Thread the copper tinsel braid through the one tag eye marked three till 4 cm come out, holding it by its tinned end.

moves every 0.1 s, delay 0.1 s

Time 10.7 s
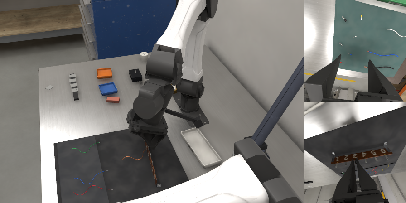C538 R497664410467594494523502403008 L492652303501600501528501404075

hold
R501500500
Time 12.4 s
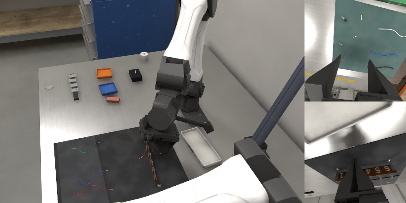C538 R506672413473596495522501403001 L492652303501600501528501404075

hold
hold
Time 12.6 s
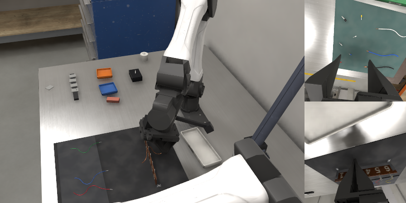C538 R506672413473596495522501403001 L492652303501600501528501404075

hold
R501502501501500499510
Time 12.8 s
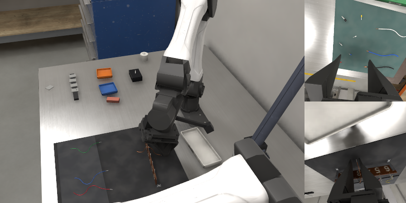C538 R507672413473596495523501403020 L492652303501600501528501404075

R503493502502500495500
R505480503502500491500
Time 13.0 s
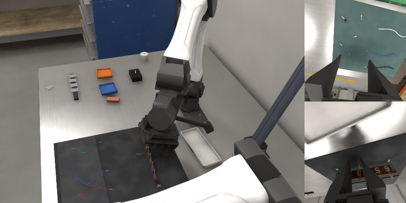C538 R506672413473596495522501403029 L492652303501600501528501404075

R503463500501500492500
R499452498499500496500
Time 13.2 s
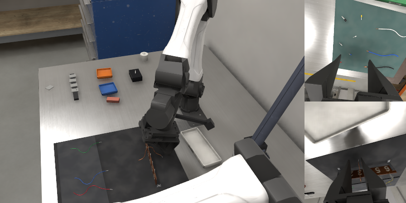C538 R508670414479598498523502403030 L492652303501600501528501404075

R499451498
R500458500
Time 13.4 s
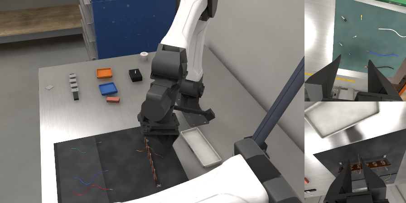C538 R508661414483598498523502403030 L492652303501600501528501404075

R501473501499500499500
R500487501
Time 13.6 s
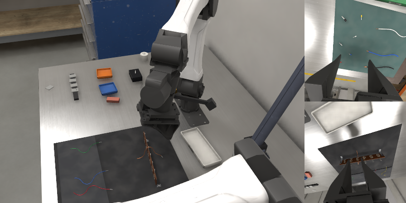C538 R508653414483598497523501403030 L492652303501600501528501404075

hold
hold
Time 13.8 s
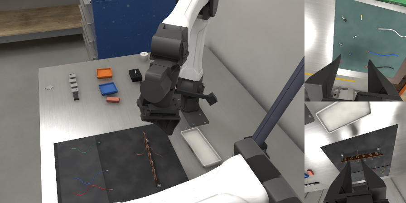C538 R508651414484599498523501403030 L492652303501600501528501404075

hold
hold
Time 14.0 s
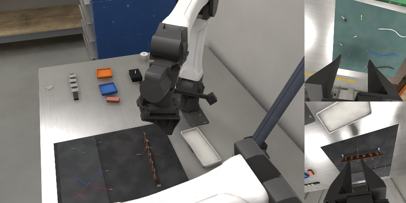C538 R508651414484599498523501403030 L492652303501600501528501404075

hold
hold
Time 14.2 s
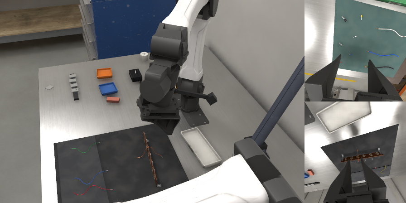C538 R508651414484599498522501403030 L492652303501600501528501404075

hold
hold
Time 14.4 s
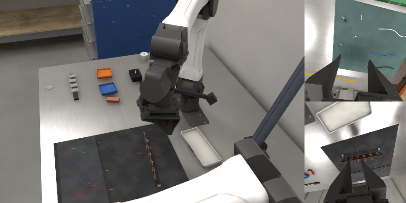C538 R508651414484599498522501403030 L492652303501600501528501404075

hold
hold
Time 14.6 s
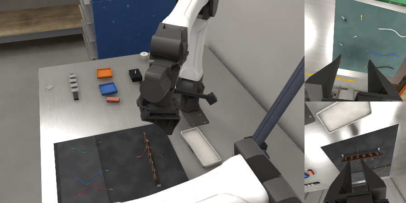C538 R508651414484599498522501403030 L492652303501600501528501404075

hold
hold
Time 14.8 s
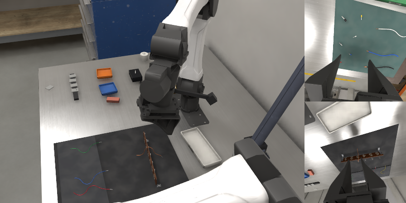C538 R508651414484599498522501403030 L492652303501600501528501404075

hold
hold
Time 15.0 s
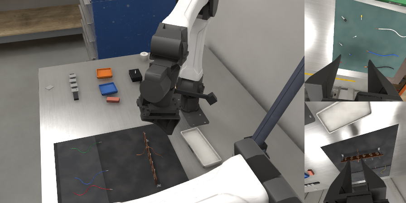C538 R508651414484599498522501403030 L492652303501600501528501404075

hold
hold
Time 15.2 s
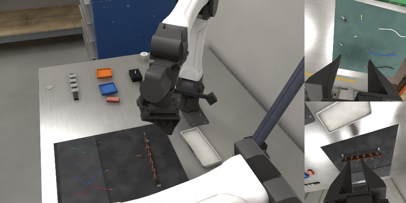C538 R508651414484599498522501403030 L492652303501600501528501404075

done
